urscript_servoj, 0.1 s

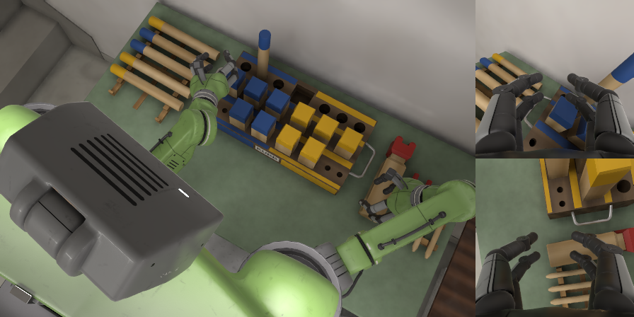R joints 34 -21 81 41 86 -150 45, 428 -317 120, 2 44 -90, 99 -16 -6, 52, tips 18 -34 146, 18 34 146, -18 34 146, -18 -34 146. L joints -19 -32 34 107 118 67 -47, 534 199 184, 86 32 -40, 44 -86 25, 38, tips 19 27 146, 18 -27 147, -18 -27 147, -18 27 147. Torso joints 727. Base. Camera 50 -157 1199, 26 17 -95, 50 -87 -2
servoj([0.5921, -0.3586, 1.4072, 0.7176, 1.5017, -2.6147, 0.7867]) # right
rq_move(150) # right
set_thumb([0.018, -0.034, 0.146]) # right
set_index([0.018, 0.034, 0.146]) # right
set_middle([-0.018, 0.034, 0.146]) # right
set_ring([-0.018, -0.034, 0.146]) # right
servoj([-0.3229, -0.5617, 0.5861, 1.8714, 2.0617, 1.1697, -0.8171]) # left
rq_move(179) # left
set_thumb([0.019, 0.027, 0.146]) # left
set_index([0.018, -0.027, 0.147]) # left
set_middle([-0.018, -0.027, 0.147]) # left
set_ring([-0.018, 0.027, 0.147]) # left
set_torso([0.727])
set_base([0.000, 0.000, 0.0000])

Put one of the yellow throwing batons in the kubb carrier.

servoj([0.5923, -0.3608, 1.4085, 0.7193, 1.5016, -2.6147, 0.7867]) # right
set_thumb([0.018, -0.033, 0.146]) # right
set_ring([-0.018, -0.033, 0.146]) # right
servoj([-0.1617, -0.5523, 0.6812, 1.8571, 2.1920, 1.4124, -0.9599]) # left
rq_move(180) # left
set_thumb([0.019, 0.027, 0.147]) # left
set_base([0.000, 0.000, -0.0002])
